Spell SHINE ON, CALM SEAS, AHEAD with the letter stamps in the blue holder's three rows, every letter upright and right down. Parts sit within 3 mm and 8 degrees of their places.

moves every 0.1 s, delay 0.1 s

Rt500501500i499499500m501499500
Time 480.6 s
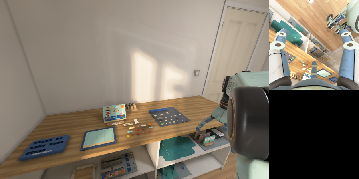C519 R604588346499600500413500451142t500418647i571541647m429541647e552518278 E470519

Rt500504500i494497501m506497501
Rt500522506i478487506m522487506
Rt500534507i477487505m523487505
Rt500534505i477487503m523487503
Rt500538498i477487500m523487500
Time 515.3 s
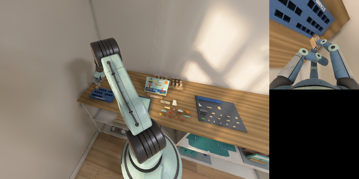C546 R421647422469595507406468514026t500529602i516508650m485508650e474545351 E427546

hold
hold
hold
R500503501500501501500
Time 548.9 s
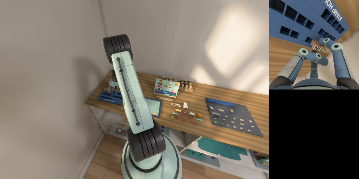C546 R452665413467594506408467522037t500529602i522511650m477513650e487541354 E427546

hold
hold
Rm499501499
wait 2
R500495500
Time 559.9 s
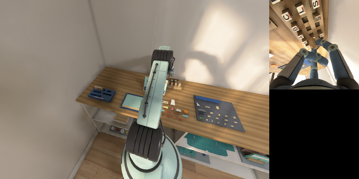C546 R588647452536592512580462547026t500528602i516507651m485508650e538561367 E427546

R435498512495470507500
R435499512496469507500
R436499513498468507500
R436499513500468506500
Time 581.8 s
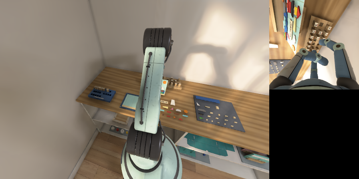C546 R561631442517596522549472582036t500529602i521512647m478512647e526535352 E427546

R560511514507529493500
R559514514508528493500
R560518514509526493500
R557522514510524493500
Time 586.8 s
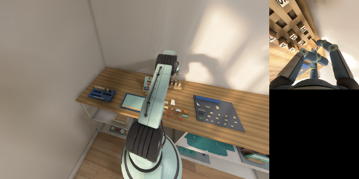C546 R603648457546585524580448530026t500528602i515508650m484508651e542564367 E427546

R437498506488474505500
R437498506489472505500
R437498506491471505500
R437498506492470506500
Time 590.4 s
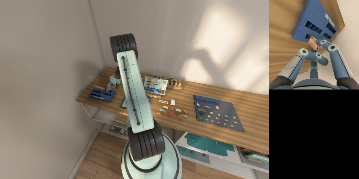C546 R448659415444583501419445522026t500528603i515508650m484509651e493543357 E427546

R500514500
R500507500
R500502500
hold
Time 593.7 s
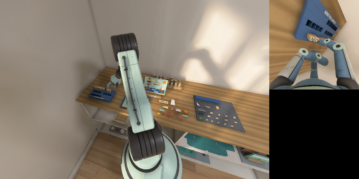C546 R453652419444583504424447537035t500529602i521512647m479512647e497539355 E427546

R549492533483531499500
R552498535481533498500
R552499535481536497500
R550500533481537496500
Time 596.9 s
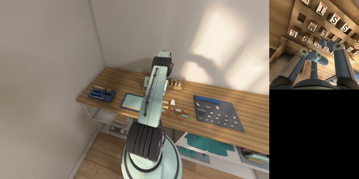C546 R570662448500600500597500474035t500528602i521512647m479512647e542573371 E427546

R500506500
hold
hold
hold
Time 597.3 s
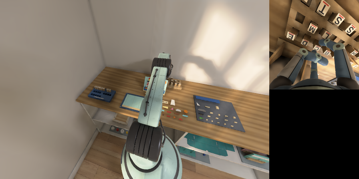C546 R570665448500600500597500474035t500528602i521512647m479512647e542575371 E427546

hold
Ri496498501m504498501
hold
hold
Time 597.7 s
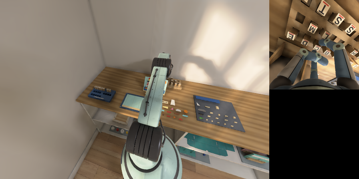C546 R570665448500600500597500474035t500528602i520512647m479512647e542575371 E427546

Ri496498500m504498500
Ri496498500m504498500
hold
Ri496498500m504498500
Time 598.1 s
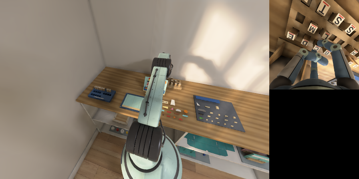C546 R570665448500600500597500474028t500528602i516509648m483509648e542575371 E427546

Ri496498500m504498500
hold
Ri496499500m504499500
Ri494499499m505500500
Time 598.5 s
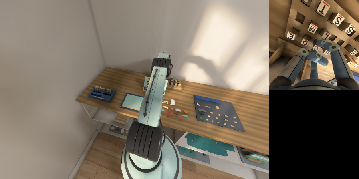C546 R570665448500600500597500474026t500529602i515508649m484508649e542575371 E427546

Rm506500500
R500500500
R500495500
R500489500
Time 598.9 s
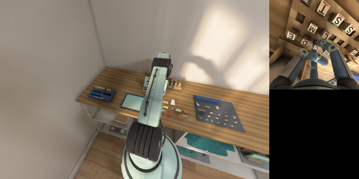C546 R570665448500600500597500474026t500528603i515508650m484509651e542575371 E427546

R500478500500499500500
R497469501499497499500
R484465505499491500500
R469470510500484500500
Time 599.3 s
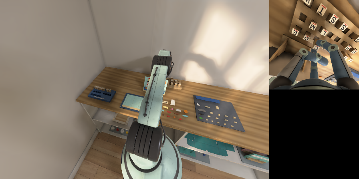C546 R569656448500600500597500476026t500529602i515508650m484509651e541570370 E427546

R454480515500478500500
R444490517500474500500
R440497515500471500500
R438500512499469500500
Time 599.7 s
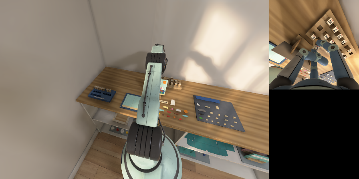C546 R551647454500600500600500507026t500528602i515508650m484509651e531567371 E427546

R437500507499468501500
R437500501500467501500
R438500495500466501500
R438500491500465500500
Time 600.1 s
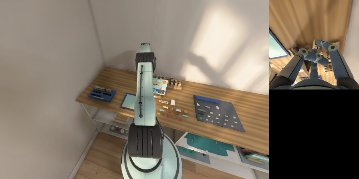C546 R520647457500600499581500559026t500528602i515508650m484509651e513565372 E427546

R438500487500465500500
R439500484499465501500
R440500481499464501500
R441500479500463500500
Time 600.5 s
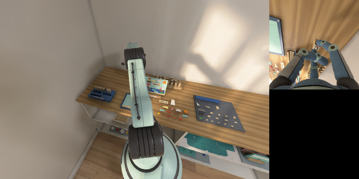C546 R493647451500600499539501592026t500528602i515508650m484509651e499558368 E427546

R441499478500463500500
R441499477499464500500
R442500476499464500500
R442500476499464501500
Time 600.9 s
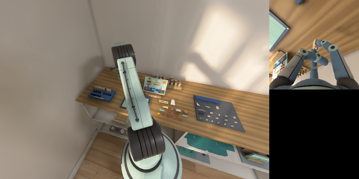C546 R470647442501600499492501600026t500528602i515508650m484509651e489554364 E427546

R442500476499466501500
R441500475500466500500
R441500475500467500500
R442500476500469500500
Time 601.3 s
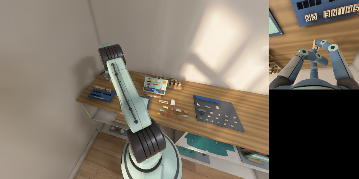C546 R444647431501600500442501581026t500529602i515508650m484509651e476553358 E427546

R444500477500471500500
R446500478499473500500
R455500481499479500500
R464500485500484501500
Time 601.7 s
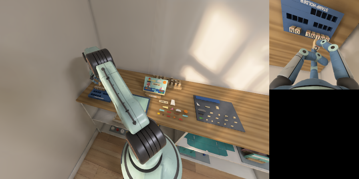C546 R420647421502600500412502548026t500528602i515508650m484509651e464557353 E427546

R476500490500490501500
R485500494500494501500
hold
hold
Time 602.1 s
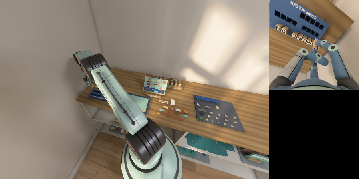C546 R408647416501600501405501531026t500529602i515508650m484509651e459561351 E427546

R500500500
hold
R500501500
R500504500500501499500
R500508499501502499500
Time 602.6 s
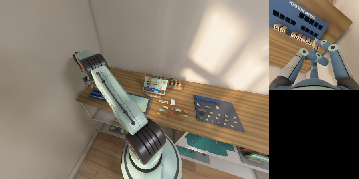C546 R408647416501600500405501531026t500528602i515508650m484509651e459561351 E427546

R500515499502502498500
R500521499502503498500
R500523500
R500520500
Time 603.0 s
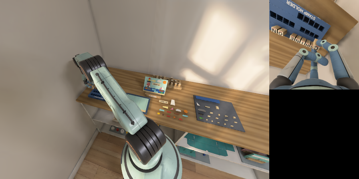C546 R408653416504600502406503535026t500528602i515508650m484509651e457563351 E427546

R500515500
R500510500
R500505500
R500502500
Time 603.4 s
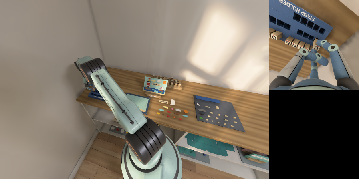C546 R408660416504600502406503535026t500528602i515508650m484509651e456567352 E427546

hold
hold
R500501500
R501504500
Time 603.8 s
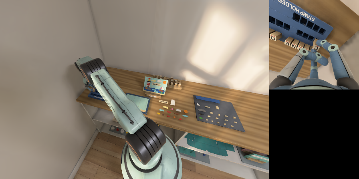C546 R408661416504600503406503535026t500528602i515508650m484509651e456567352 E427546

R501506500
R500507500
R500506500
R500505500
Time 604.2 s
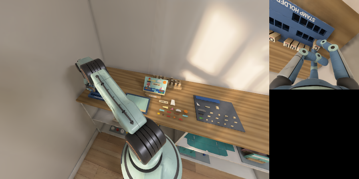C546 R408663416504600502406503535026t500529602i515508650m484509651e456568352 E427546

hold
hold
hold
Ri508505500m497502500
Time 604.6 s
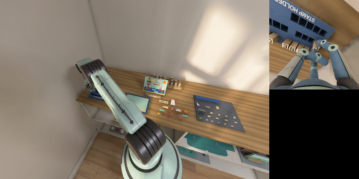C546 R408664416504600503406503535026t500528602i515508650m484509651e456569352 E427546

Ri507504499m495503500
Ri507504499m494504500
Rm496502499
Ri501501499m499501498
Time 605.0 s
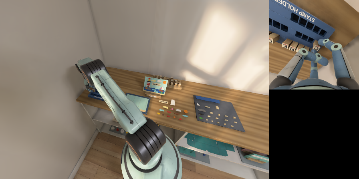C546 R408664416504600503406503535033t500528602i521511649m481511651e456569352 E427546

Ri499500499m500500498
hold
Ri500500499m499500498
hold
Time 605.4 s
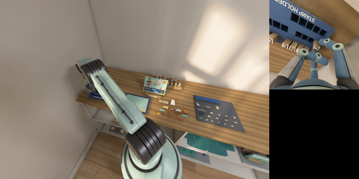C546 R408664416504600503406503535035t500528602i521512648m480512649e456569352 E427546

hold
Rm499501499
Ri500500499
hold
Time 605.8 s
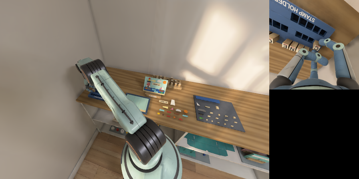C546 R408664416504600503406503535035t500528602i521512647m479512647e456569352 E427546

hold
R500499500
R500497500
R500496500
R500494500
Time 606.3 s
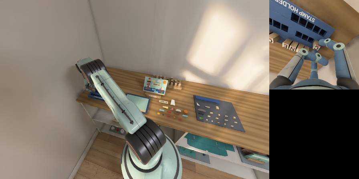C546 R408664416504600502406503535036t500529602i521512646m479512646e456568352 E427546

R501490501
R505480502500502501500
R512471505500506501500
R528472512500511501500
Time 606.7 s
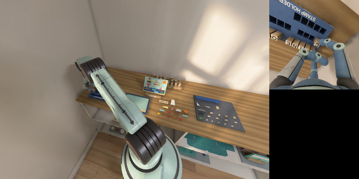C546 R409657417503600503407502537036t500528602i521512646m479512646e459562351 E427546

R544480519500516501500
R556490524500520501500
R560497526501523502500
R562499527501524502500
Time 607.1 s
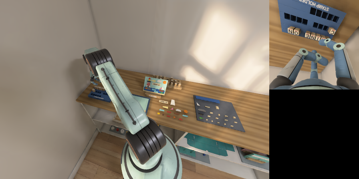C546 R426650424502600502417500556036t500528602i521512646m479512646e467555354 E427546

R562500526501525502500
R563500526502526501500
R561500526502526501500
R561500526502527501500
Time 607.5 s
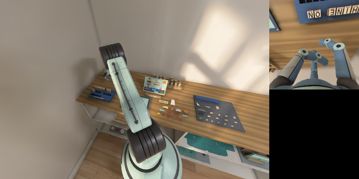C546 R453649435500600504444497583036t500528602i521512646m479512646e481551359 E427546

R563501526503527501500
R562500525503527501500
R561499524503527500500
R563500522503528500500
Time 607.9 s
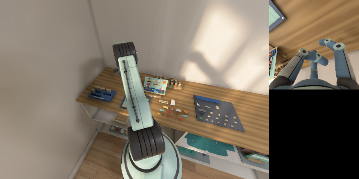C546 R480650446500600507482493598036t500528602i521512646m479512646e494552364 E427546

R565501519504528500500
R565500514504528499500
R566500510503528499500
R566500506503527499500
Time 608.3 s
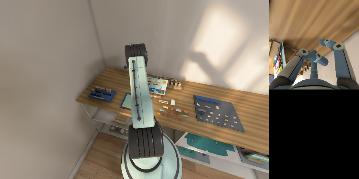C546 R512649455505599511530488595036t500529602i521512646m479512646e511556368 E427546

R567500502503527498500
R566500498503527498500
R565500494503527498500
R566500490502527497500
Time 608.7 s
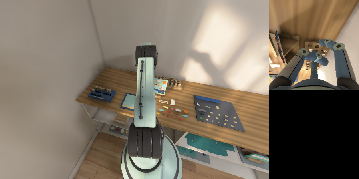C546 R538650456510599512561484577036t500528602i521512646m479512646e520557368 E427546

R565500487502526497500
R565500484502526497500
R564500482502525497500
R565500480501524497500
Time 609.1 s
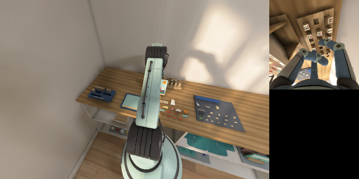C546 R566650450518598509586480547036t500529602i521512646m479512646e533557367 E427546

R563500480501523498500
R562500481501523498500
R560500482500521497500
R552500485500517497500
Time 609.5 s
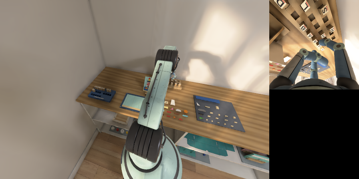C546 R594649442523597504596477513036t500528602i521512646m479512646e546561365 E427546

R541500488500513498500
R528500491500508499500
R517501495500505499500
R508500498
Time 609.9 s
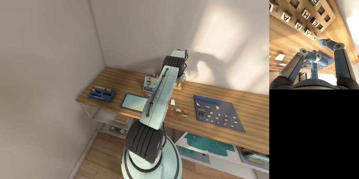C546 R614649436526597498596474492036t500528602i521512646m479512646e556570364 E427546

hold
hold
R499500500
hold
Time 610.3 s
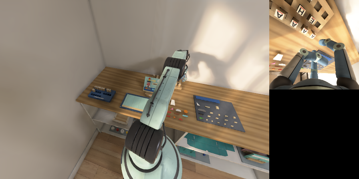C546 R615649435526596498596474491036t500528602i521512646m479512646e556570363 E427546

hold
R500505501
R500511502
R500519502500500501500
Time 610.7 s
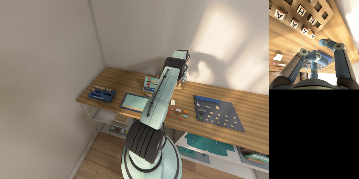C546 R615650436526596498596474491036t500528602i521512646m479512646e556571364 E427546

R500526501
R500527501
R500523501
R500517500
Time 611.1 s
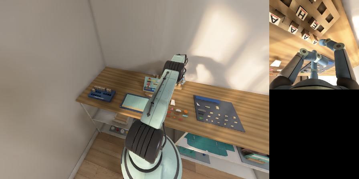C546 R615661436525597498596475491036t500528602i521512646m479512646e557579365 E427546

R500513499
R500506500
R500502500
hold
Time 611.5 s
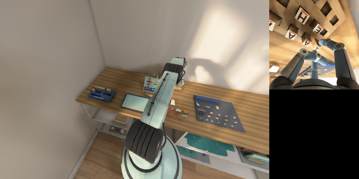C546 R615666436525597498596474491036t500528602i521512646m479512646e558580366 E427546

hold
Ri496498501m503498501
hold
Rm504498501
Ri496498501m504498501
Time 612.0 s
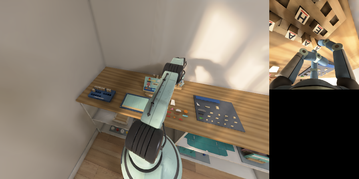C546 R615666436525597498596474491032t500528602i518510647m481511647e558580366 E427546

Ri496498501m504498501
Rm504498500
Ri496498500m504498500
Ri496498500m503498500
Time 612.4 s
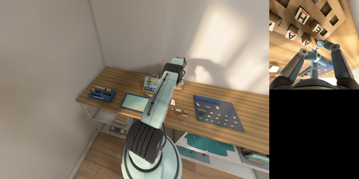C546 R615666436525597498596474491028t500528602i516509649m484509649e558580366 E427546

Rm504498500
Ri495499500m504498500
Ri494499499m505498499
hold
R500500500
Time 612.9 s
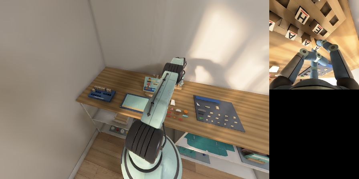C546 R615666436526597498596474491026t500528602i515508650m484508650e558580366 E427546

R500495500
R500488500
R500477500
R497468501500498500500
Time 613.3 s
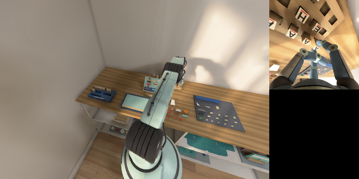C546 R615663436525597498596474491026t500529602i515508650m484508650e557579365 E427546

R483466505500493500500
R467469510500487500500
R452479514500483500500
R443490517500480500500
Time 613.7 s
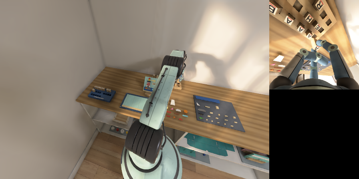C546 R608650438526597501597474502026t500528602i515508650m484508650e552566364 E427546

R439496518499477500500
R439498518499476500500
R439499518500476501500
R439499518500475501500
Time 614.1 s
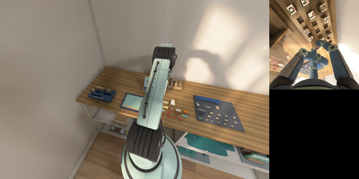C546 R579647447524597510589474538026t500528602i515508650m484508650e535555365 E427546

R439499518500474500500
R438499519500473500500
R440499518500473501500
R440499518500473501500
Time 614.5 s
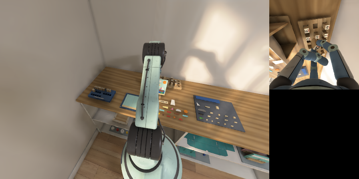C546 R555646454519597517571474566026t500528602i515508650m484508650e526552366 E427546

R440500518500473501500
R439502516500472500500
R439503503500472500500
R440503489500473501500
